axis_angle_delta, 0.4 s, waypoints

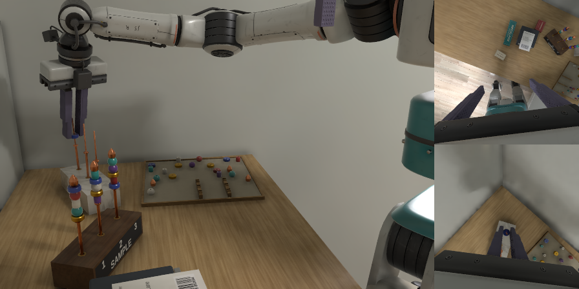R 407 -746 139, 1 -26 -96, -100 -6 0, 19. L 369 -51 403, 0 0 -100, 0 -100 0, 128. Base. Camera 770 158 416, -63 -71 -32, -75 66 0

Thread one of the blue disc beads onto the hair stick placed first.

right position: 0.0 0.1 -1.7; rotation: 0.58 -0.73 0.34 0.1; gripper: 3.4
base: 0.0 0.0 0.0
